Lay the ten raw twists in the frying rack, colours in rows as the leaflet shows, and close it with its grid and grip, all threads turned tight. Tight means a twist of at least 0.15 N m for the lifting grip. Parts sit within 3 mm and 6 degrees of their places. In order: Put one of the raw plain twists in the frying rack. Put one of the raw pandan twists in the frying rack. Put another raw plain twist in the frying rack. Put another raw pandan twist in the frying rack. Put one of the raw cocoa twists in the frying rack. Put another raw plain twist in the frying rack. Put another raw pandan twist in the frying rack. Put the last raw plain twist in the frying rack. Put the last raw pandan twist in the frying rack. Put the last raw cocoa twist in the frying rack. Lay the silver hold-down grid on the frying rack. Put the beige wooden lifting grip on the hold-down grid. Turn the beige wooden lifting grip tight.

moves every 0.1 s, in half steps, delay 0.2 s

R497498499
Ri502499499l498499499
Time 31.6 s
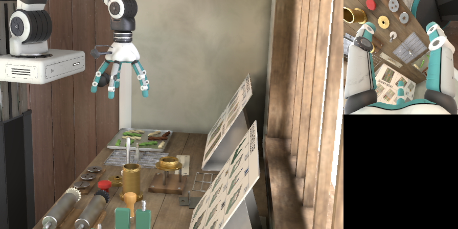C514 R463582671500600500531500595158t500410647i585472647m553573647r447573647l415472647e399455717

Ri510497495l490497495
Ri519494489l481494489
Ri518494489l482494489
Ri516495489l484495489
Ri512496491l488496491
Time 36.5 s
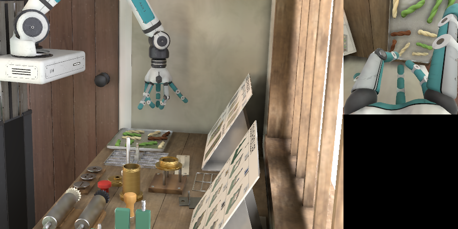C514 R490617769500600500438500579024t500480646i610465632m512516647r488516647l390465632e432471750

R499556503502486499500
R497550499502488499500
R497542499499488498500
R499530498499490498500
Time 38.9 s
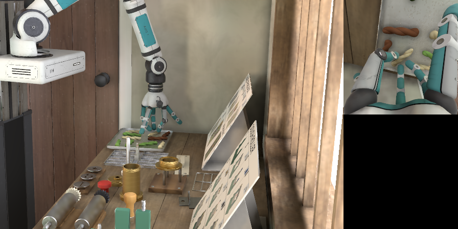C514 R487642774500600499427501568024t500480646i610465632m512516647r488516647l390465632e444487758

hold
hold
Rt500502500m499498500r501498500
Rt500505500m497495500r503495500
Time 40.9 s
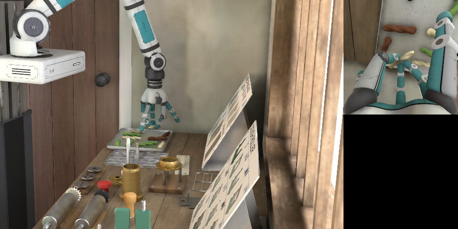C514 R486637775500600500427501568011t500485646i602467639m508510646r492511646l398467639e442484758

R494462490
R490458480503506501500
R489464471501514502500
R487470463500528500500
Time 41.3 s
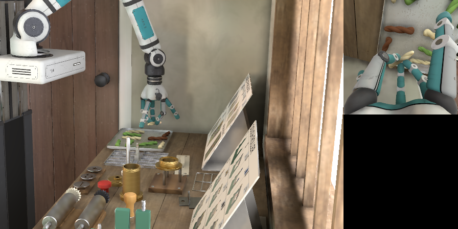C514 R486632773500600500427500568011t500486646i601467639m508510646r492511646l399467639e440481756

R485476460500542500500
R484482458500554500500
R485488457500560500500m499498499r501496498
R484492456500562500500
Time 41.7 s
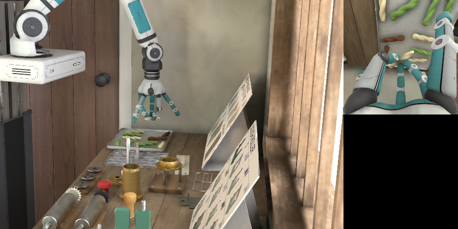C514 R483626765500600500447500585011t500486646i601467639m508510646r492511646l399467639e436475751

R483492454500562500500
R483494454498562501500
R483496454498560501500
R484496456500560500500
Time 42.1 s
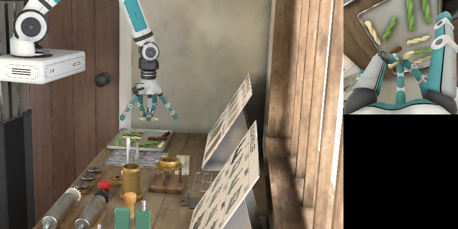C514 R480625755500600500492500600011t500485646i601467639m508510646r492511646l399467639e434472745

R483498457500562500500
R483500454500562500500
R483498454500560500500
R484498456500560500500
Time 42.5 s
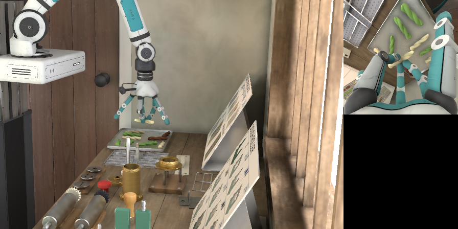C514 R477625746500600500539500592011t500485646i601467639m508510646r492511646l399467639e433470740

R483498457498562501500
R483498454498562501500m500497499
R483498454499562498500
R482498455499562498500
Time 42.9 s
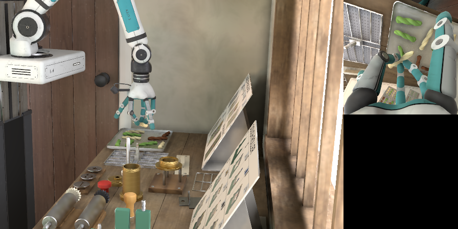C514 R474625736500600500577500564011t500485646i601467639m508510646r492510646l399467639e432469735

R484498456500562500500
R484498456500562500500
R483498454500560500500
R483498454500560500500
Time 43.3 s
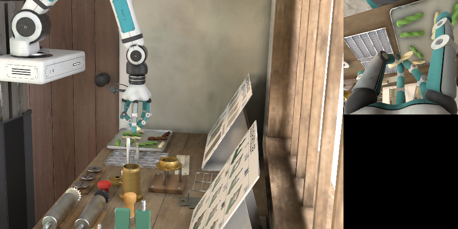C514 R471625726500600500598500521011t500485646i601467639m508510646r492510646l399467639e431468729

R483500454500562500500
R483500454500562500500
R484498456500562500500
R484498456498560501500
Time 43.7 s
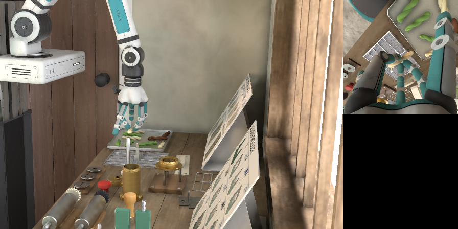C514 R468625716500600500596500474011t500485646i601467639m508510646r492510646l399467639e429468723

R482498455498560501500
R482498455499562498500
R483500454499562498500
R484500456500562500500
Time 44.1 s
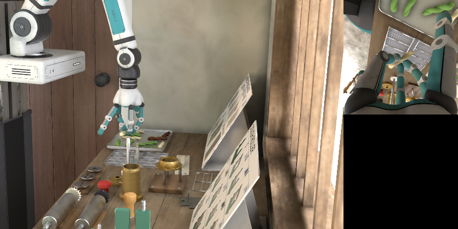C514 R465625706500600500574500432011t500485646i601467639m508510646r492510646l399467639e428468718

R484500456500562500500
R483502454500560500500
R482502455500560500500
R484504458500558500500
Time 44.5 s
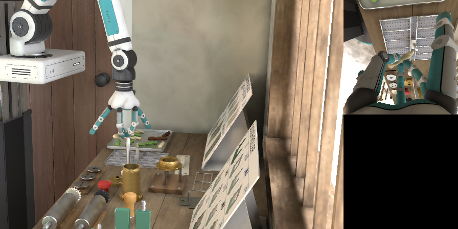C514 R462625696500600500534500406011t500485646i601467639m508510646r492510646l399467639e426468712

R486508462498554501500
R490512469498544501500
R492514479500532500500
R494508490499516498500
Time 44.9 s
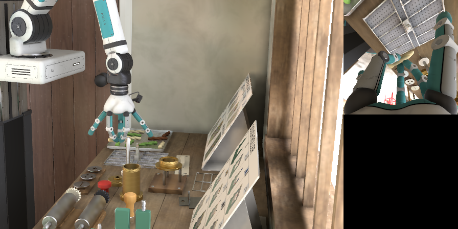C514 R459627687500600500492500400011t500485646i601467639m508510646r492510646l399467639e425469706

hold
hold
R498498501500500500500
R498502501
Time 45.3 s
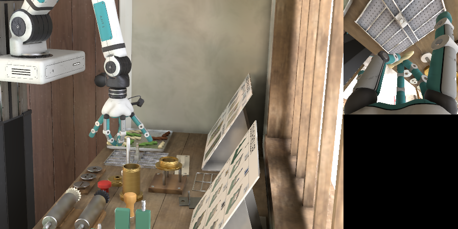C514 R458629685500600500481500402011t500485646i601467639m508510646r492510646l399467639e426471704

R498518501
R497536499
R497544499
R496544500
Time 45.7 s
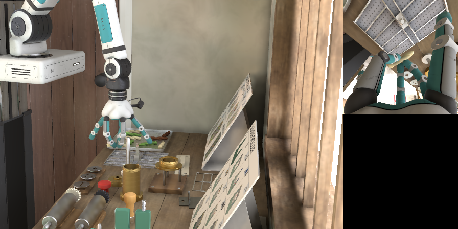C514 R458632685500600500481500402011t500485646i601467639m508510646r492510646l399467639e427472703

R497538502
R498528501
R498520501
R497512499t500504499m500499500r502497499
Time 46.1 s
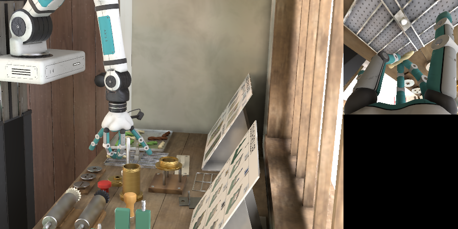C514 R458641685500600500481500402011t500485646i601467639m508510646r492510646l399467639e434479699

R497506499t500501500r501499500
Rt500499500m500500499r499500500
Rm500500499r499500499
Rt500499499m501501499r499501499
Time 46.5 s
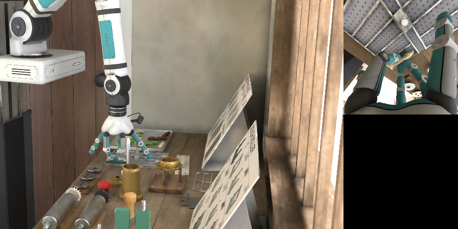C514 R458644685500600500481500402012t500485647i601467639m508510647r492511647l399467639e436482698

Rt500499499m501502500
Rr499502500
Rm501501501
Ri505498496m501502501r499501501l495498496
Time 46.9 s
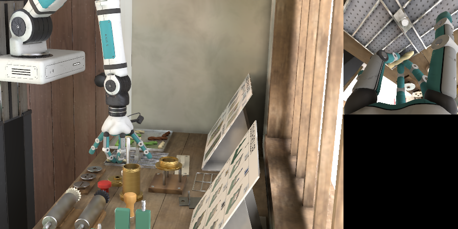C514 R458644685500600500481500402015t500483646i601467639m509511646r491512646l399467639e436482698

Ri508497494r499501501l492497494
Ri509497493l491497493
R497492499i507498494l493498494
R497486499
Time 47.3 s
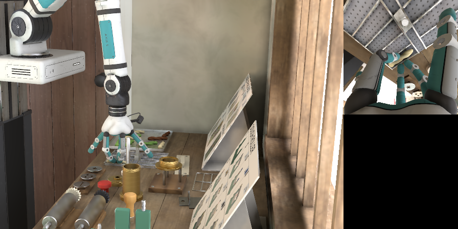C514 R458644685500600500481500402017t500483646i607465635m510513647r490513646l393465635e436482698

R498488501i503499497l497499497
hold
hold
hold
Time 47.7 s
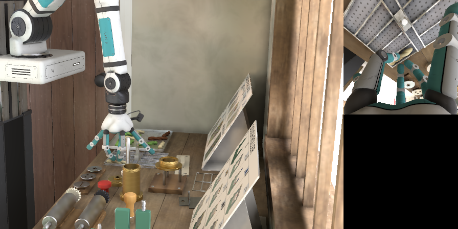C514 R458642685500600500481500402018t500483646i610464631m510513647r490513647l390464632e435481699

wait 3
R496500500
hold
hold
R500498500
R500496500
R498480504
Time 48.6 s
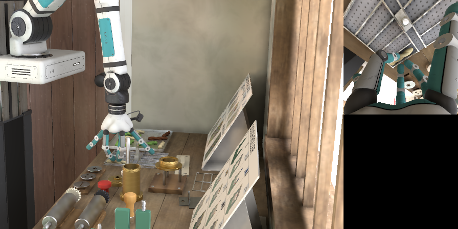C514 R457642685500600500481500402018t500483646i611464631m510513647r490513647l389464631e435481699

R497464511500498500500
R500458523500494500500
R499462536500486500500t500498500m501502500r499502500
R499468552500468500500t500497500m502503500r498503500
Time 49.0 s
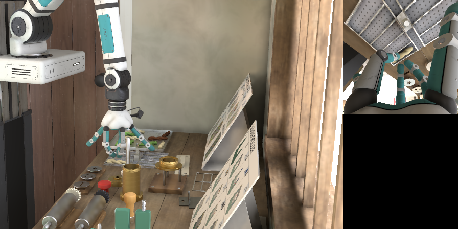C514 R458638687500600500481500402018t500483646i611464631m510513647r490513647l389464631e433477701

R499474567501454502500
R501482574503446501500
R502490579502442499500
R500494580500440500500
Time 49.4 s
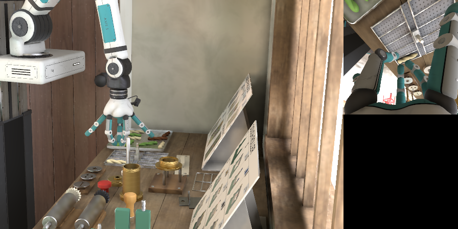C514 R458631698500600500504500400023t500480646i611464631m511516647r489516646l389464631e429471710

R500496580500440500500
R499500578502440499500
R499500578502440499500
R499504578502440499500
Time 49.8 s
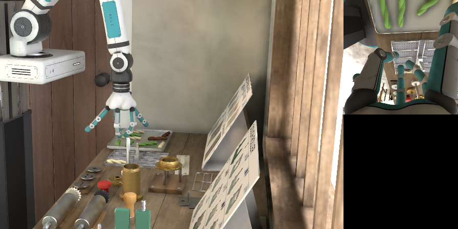C514 R458629716500600499548499412024t500480646i611464631m512516647r488516647l389464631e430469722

R501508574502440499500
R499512559501442502500
R498514543501446502500
R499518529502458499500
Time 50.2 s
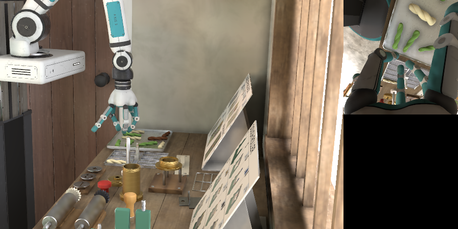C514 R459631733500600500582499443024t500480646i611464631m512516647r488516647l389464631e432470733

R499518517502472499500
R498510508502486499500
hold
R496500498
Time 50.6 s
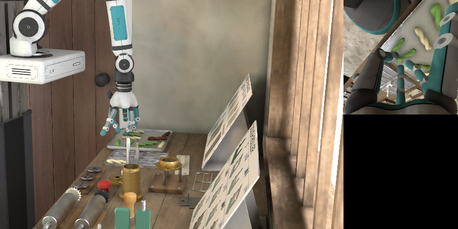C514 R459635740500600500596500473024t500480646i611464631m512516647r488516647l389464631e436473738

R498498497500500500500
R499498498
hold
R499502498
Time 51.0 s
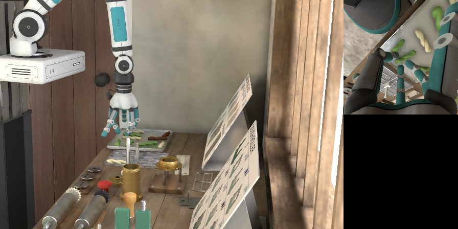C514 R459635741500600500597500475024t500480646i611464631m512516647r488516647l389464631e436473738

R511514495
R525526494500502500500
R523530495
R514528496
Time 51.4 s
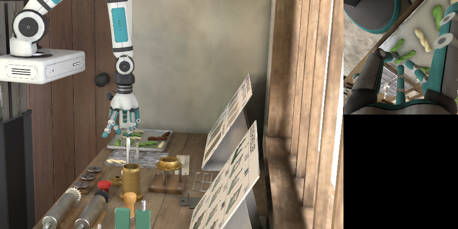C514 R460637740500600500597500475024t500480646i611464631m512516647r488516647l389464631e438475738

R505522497
R501516497
hold
hold
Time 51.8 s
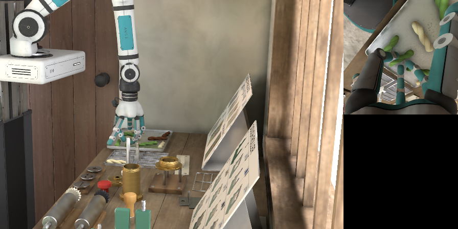C514 R464643740500600500597500474024t500480646i611464631m512516647r488516647l389464631e444481738

R497498499t500501500i502499498m499499500r501499500l498499498
Rt500504500m497496500r503496500
hold
Rt500504501m497496500r503496500
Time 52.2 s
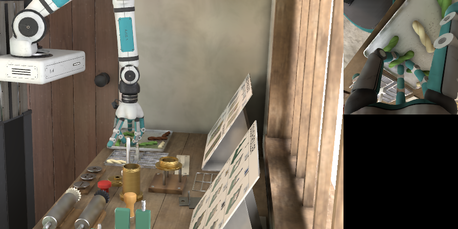C514 R464644740500600500597500474023t500480646i611464631m512516647r489516647l389464631e445482738

Rt500504501m497495500r503496500
Rt500505500m497495500r503496500
Rt500500499m499499499r503495499
Rt500504497m498497497r502497497
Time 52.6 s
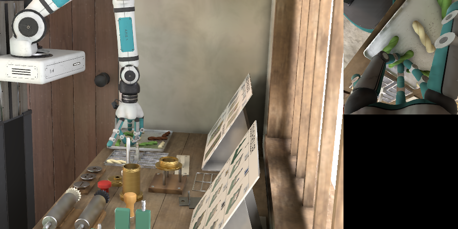C514 R464644740500600500597500474013t500485648i612463630m509512648r492512647l388463630e445482738

Rt500506497i497501503m497496497r502497497l503501503
R497490499t500507497i495502505m498497498l505502505
R497478499i494502505l506502505
R496466498i495502504l505502504
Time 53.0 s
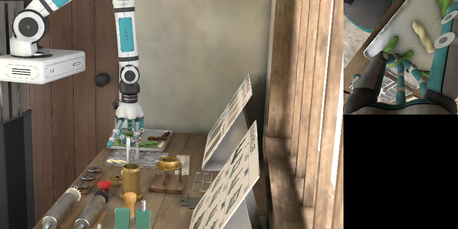C514 R464644740500600500597500474011t500486647i611464631m508511646r492511646l389464631e445482738

R499460498t500504498i496501503l504501503
R499472498i495501504l505501504
hold
hold
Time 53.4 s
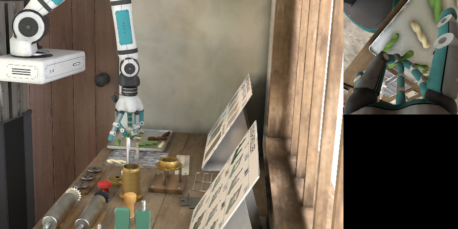C514 R464637740500600500597500474010t500486647i605466636m507511646r492511646l395466636e440476738

Ri501500499r502497498l499500499
R497496499
R497482495
R496468490i499501501l501501501
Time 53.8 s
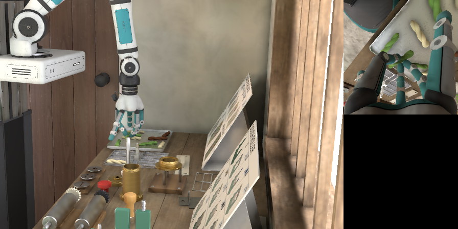C514 R464637740500600500597500474010t500486647i602467638m507511646r493511646l398467638e439475737

R496462482500496500500
R494464471500490500500
R492470460500476500500
R494474452500460500500i501499499m499497499r501497499l499499499
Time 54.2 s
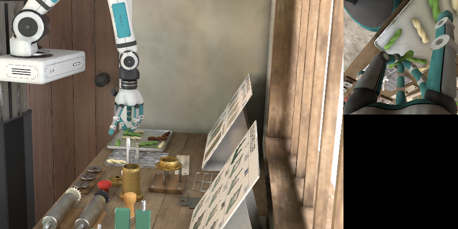C514 R464630737500600500597500477010t500486647i602467638m507511646r493511646l398467638e434471736

R492482449500450500500
R491488447500444500500
R491492447500442500500i499500500l501500500
R493494446500442500500
